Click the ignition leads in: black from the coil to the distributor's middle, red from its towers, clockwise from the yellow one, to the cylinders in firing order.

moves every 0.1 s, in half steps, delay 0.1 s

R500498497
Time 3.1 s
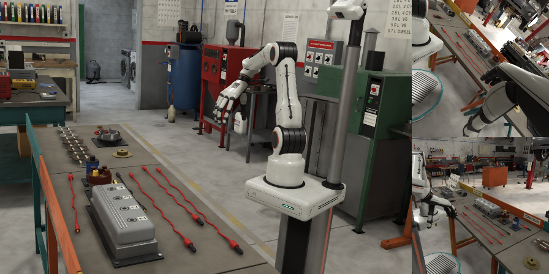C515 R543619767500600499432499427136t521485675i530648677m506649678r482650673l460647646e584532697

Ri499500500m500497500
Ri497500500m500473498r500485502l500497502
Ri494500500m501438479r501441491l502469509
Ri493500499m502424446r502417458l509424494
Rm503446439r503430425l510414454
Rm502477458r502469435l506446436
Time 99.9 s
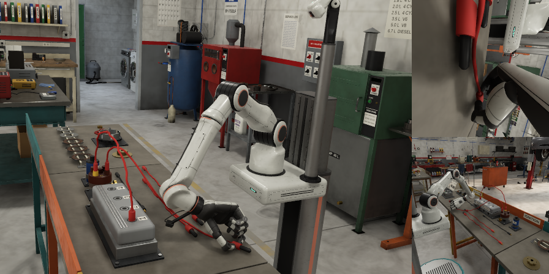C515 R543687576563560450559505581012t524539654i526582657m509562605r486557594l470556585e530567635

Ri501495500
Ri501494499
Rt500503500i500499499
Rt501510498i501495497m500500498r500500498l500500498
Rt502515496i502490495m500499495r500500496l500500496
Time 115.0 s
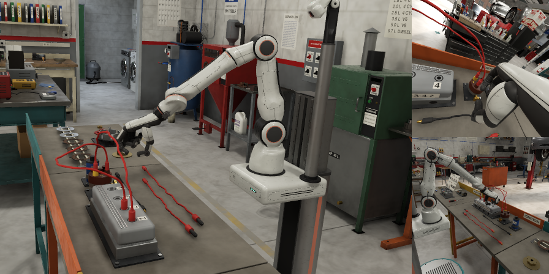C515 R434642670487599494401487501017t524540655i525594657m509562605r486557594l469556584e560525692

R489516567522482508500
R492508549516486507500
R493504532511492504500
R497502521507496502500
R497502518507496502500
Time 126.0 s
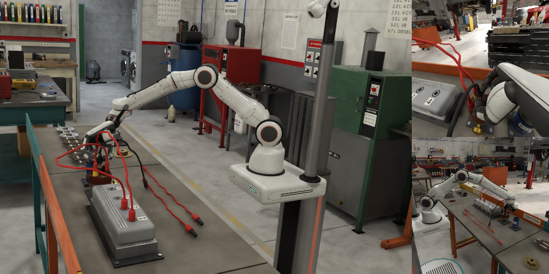C515 R402652669526579444409501459002t524549655i526581657m510565588r486561579l469560572e507560707

R503506500
R503506500
R503508500
R503512500
R503514500501500502500
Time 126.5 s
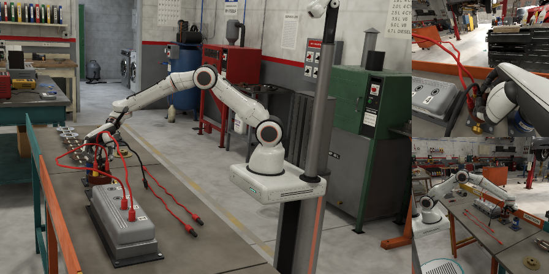C515 R402654669526578444409501459002t525549655i526581657m510565588r486561579l469560572e506561707

R503514500t501508497m500499501
Rt501510496i502491496
Rt501511495i502490495
Rt501513495i502488494
Rt501514494i502487493
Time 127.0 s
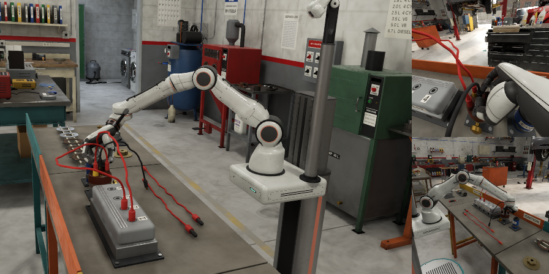C515 R402656669525579444409500459002t525549654i526581657m510564589r486561579l469560572e505562707

Rt502515493i503485492
R504506499t504524488i505478487m500500501r499500501l500499501
R504512499t504528485i506474483r499500500
R504518499t504529484i506473483
R506522498m500500499l501500500
R506526498
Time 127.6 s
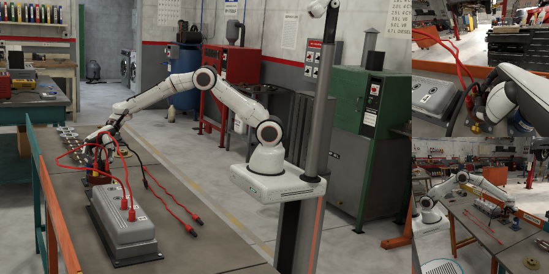C515 R401656669525579444409500459002t526549654i526581656m510564590r485561580l468559572e505562707

R506530498
R507534496
R507534496
R507534496
hold
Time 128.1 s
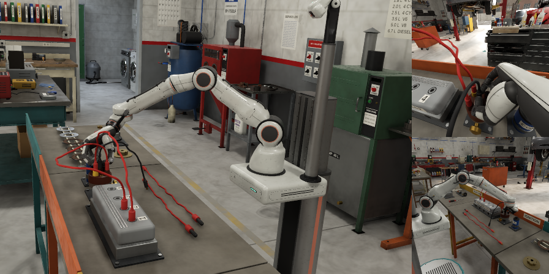C515 R401657669524579444409499459002t528549654i526580656m510564589r485561580l469559572e505563707

hold
R507536496
R507540496
R507538496
R507536496
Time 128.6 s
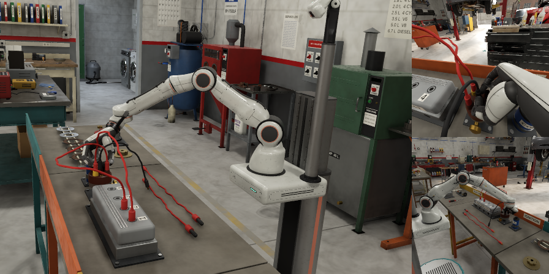C515 R401658670524579444409499459002t528549654i526580656m510564589r485561580l469559572e504563707

R507540496
R509542495
R509544495
hold
hold
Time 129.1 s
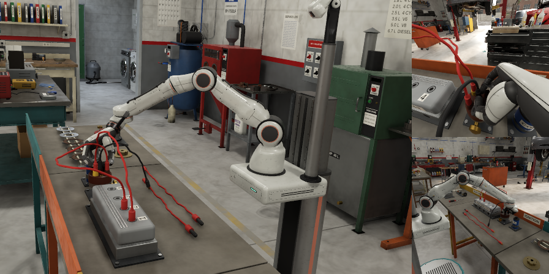C515 R401659670524579444409498459002t528549653i526580656m510564589r485561580l469559572e504564708

R502504499500500497500
R503506497
R503502497500500500500
R503494497
R502494499
R502494499
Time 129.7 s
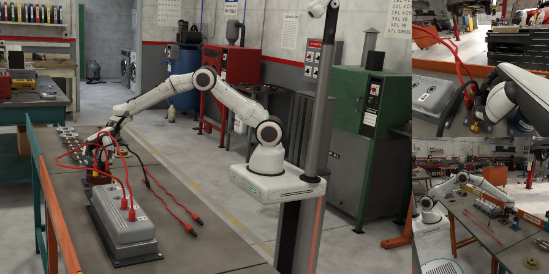C515 R401658670524579444409499459001t527550655i526580657m510564589r485561580l469559572e505563707

hold
Ri506473481
Rt501522488i505479486
R502496499t500508497i501492496
R503498500t500499500i500501500l500500501
Rt500498500l500500501
R501496502i500502500l501500500
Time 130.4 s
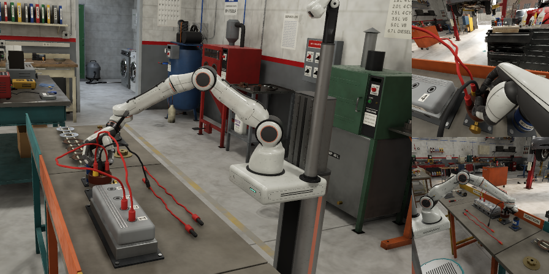C515 R401658670524579444409499459002t527549655i525581658m510564589r485561580l468559573e505562708

R501478504t500498500i500502500l501500500
R499454511t500495499i499507499m500499503r500499502l501499501
R499430527503504500500t498490500i498511499m500499508r500500505l500500504
R506424545504510499500t498493500i499509499m500497510r500499506l501498507
R530446566509518495500t498497500m499499510r501495506l501499504
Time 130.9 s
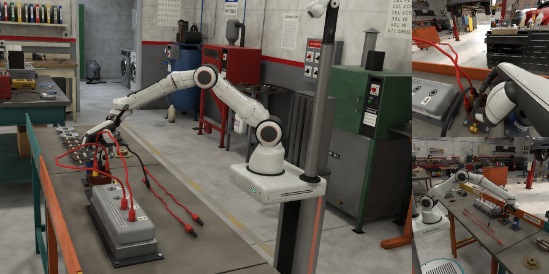C515 R400647674523580444408500461015t526541655i524591657m510562594r485560583l468559575e510557709

R556478581514526491500m499500508r501496506l501498507
R579510572514524488500r500499506l501498504
R595534553515518487500m500501503r500501505l501498504
R601548545515516487500r500500503l501500502
R600548544515518487500r500500502
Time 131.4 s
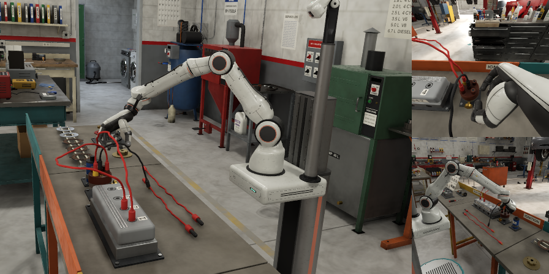C515 R418647693519584449402511482017t525540655i524594657m509562604r486557593l470555583e527541710

R599554537515518487500m500500501l500500501
R593562523515516487500
R577566508514514488500
R561564495511510491500
R542560485508504494500
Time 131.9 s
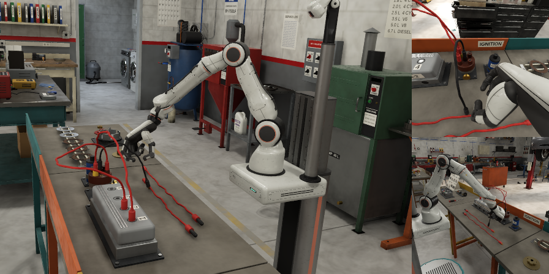C515 R442663700519588456402522500017t525540655i524594657m509562605r486557594l469555585e537534708

R524552479505502496500
R514538483
R510526487
R505514493
R503504497
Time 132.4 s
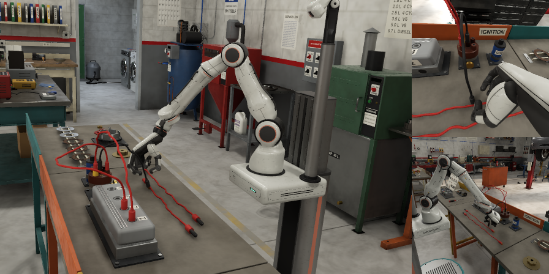C515 R447674696521588458403524503017t525540655i524594657m509562605r486557594l469555585e534536708

hold
hold
R503506495
R505512490500500497500
R507516489
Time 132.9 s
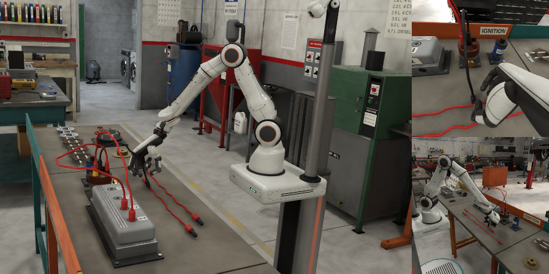C515 R447676695522588458403525503017t525540655i524594657m509562605r486557594l469555585e533536707

R507518489502498499500
R508524488
R508528485
R508524488
R506516492
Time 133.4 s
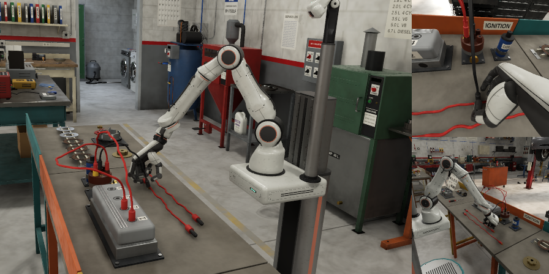C515 R449683692523588459403526502017t525540655i524594657m509562605r486557594l469555585e530538707

R505506496
R503502497
hold
hold
Rt500503500i500497500
Rt500505500i501495500
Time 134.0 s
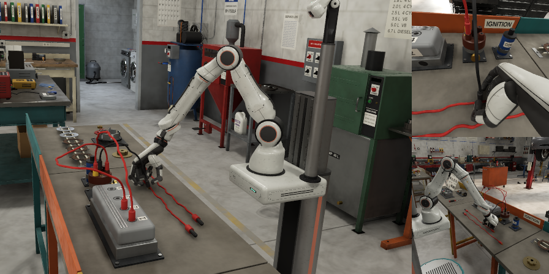C515 R449684691523588459403526502016t525540655i524593657m509562605r486557594l469555585e529539707

hold
Rt500503500i501495500
Ri500495500
Rt500502500i500495500
Rt500503500i500495500
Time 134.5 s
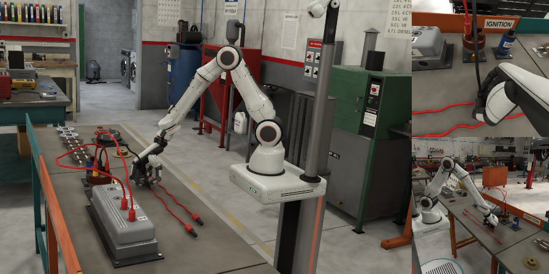C515 R449684692522588459403526502007t525545655i525585657m509562605r486557594l469555585e529539707

Rt500503500i501495500
Rt500504500i501495500
Rt500500499i500499499
Rt501510495i502490494m500500498r500500498l501501498
Rt502520489i503480487m500499495r500500496l501501496
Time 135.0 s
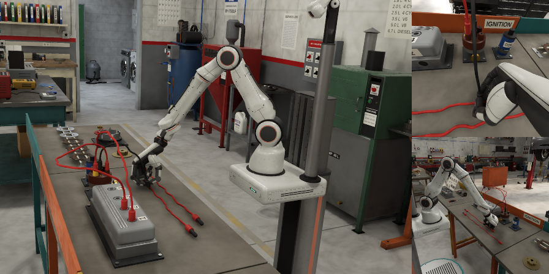C515 R449684692522588459403526502003t525548654i526582656m509562605r486557593l470555584e529539707

Rt503527485i505474483r500500496
Rm500500495r500500496l501501496
Rt506526488i499474483m500500495r500500496l501501497
Rt508526487r500500496l501501497
Rm500500496r500501496l500501497
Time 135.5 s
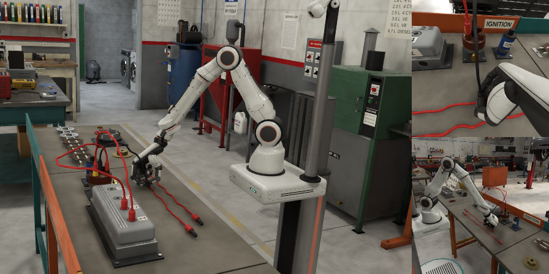C515 R449684692523588459403526502000t524549654i526581657m509561597r486557587l470557578e529539707

Rt505527485m500500496r500501496l500501497
R501494502
R498478504m500501496r499501496l500501497
R494458508
R479438512498498501500
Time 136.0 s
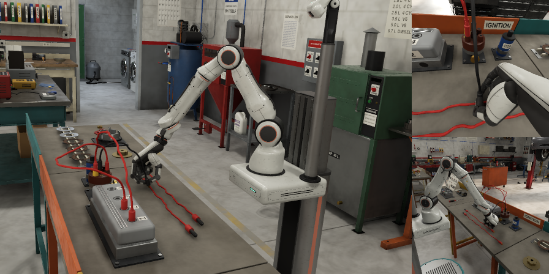C515 R448679692522588459403525502001t524549654i526581657m509562591r486558581l469559573e532537707

R463426515495496504500m500502498r500502499l500500499
R443420519492492506500
R426424521491488508500
R416432519491488508500r499502499
R409436517489490509500
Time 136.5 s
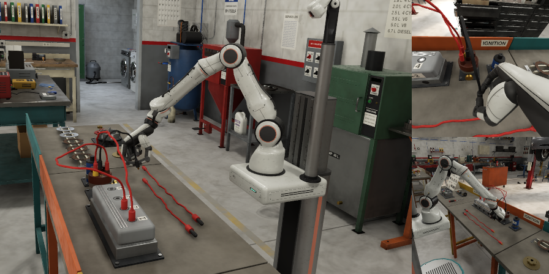C515 R431660697521587455402520493002t524549654i526581657m509564589r486560580l469559573e531538709

R405438515488490510500
R404440513488490510500
R405440512491490511500
R407442511491492511500
R408450512489492512500
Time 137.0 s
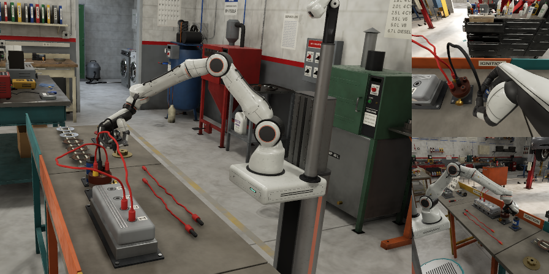C515 R405643700519584449402511481002t524549654i526581657m509564589r485561580l469559572e517550714

R411460512490492513500
R422488511492492512500
R438514508492494509500
R463536505492496506500
R486544502
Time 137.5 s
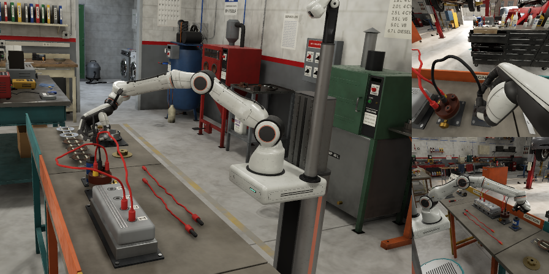C515 R386643703517582445404502473002t524549654i526581657m509564589r485561580l469559572e502572719

R500538497
R503528497
R502514499
hold
R503496500
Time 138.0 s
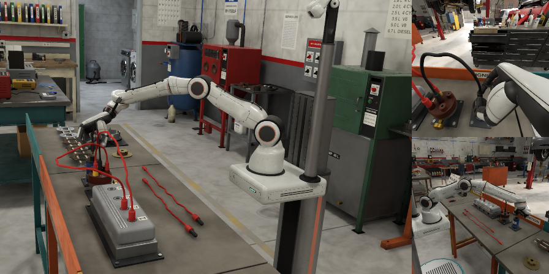C515 R385650702516581444404501473002t524549654i526581657m509564589r485561580l469559572e501574720

hold
hold
R503500497
R503502497
R502504499
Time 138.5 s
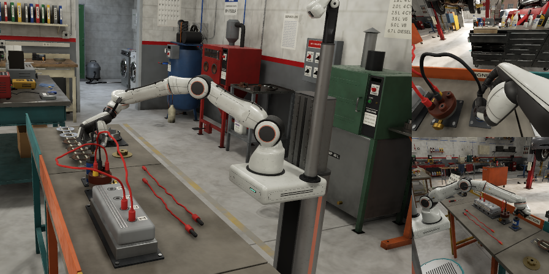C515 R385650702516582444404501473002t524549654i526581657m509564589r485561580l469559572e501574720

R503506500
R504508499
R504510499
R503514497
R502516499
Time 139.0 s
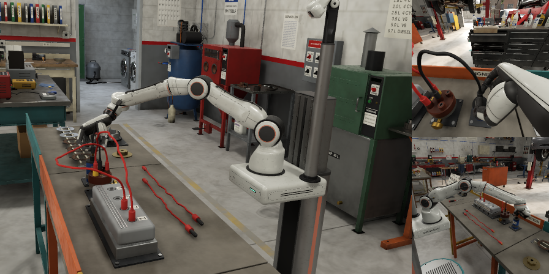C515 R385653702516581444404500474002t524549654i526581657m509564589r485561580l469559572e501575720

R504512499503500500500
hold
hold
R504504499
R504508499
R504514499
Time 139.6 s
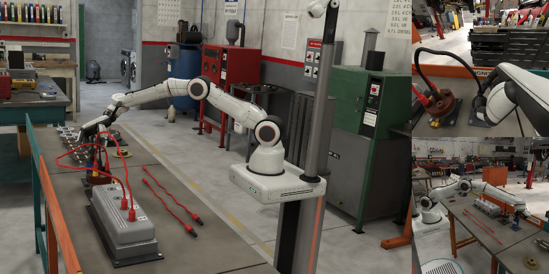C515 R385654702515582445404500474002t524549654i526581657m509564589r485561580l469559572e501575720

R504520499
R506522498
R506524498
R506526498
R506532498
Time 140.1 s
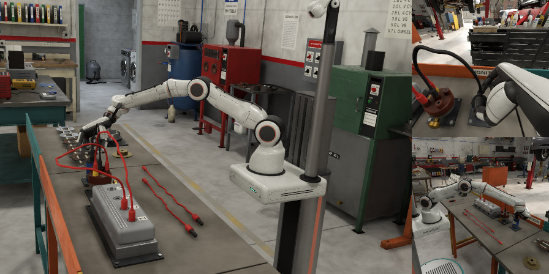C515 R385656703515582445404500474003t525549654i526581656m509564589r485561580l469559572e500576720

R506536498
R506536498
hold
hold
R500502500499500498500
R503504500
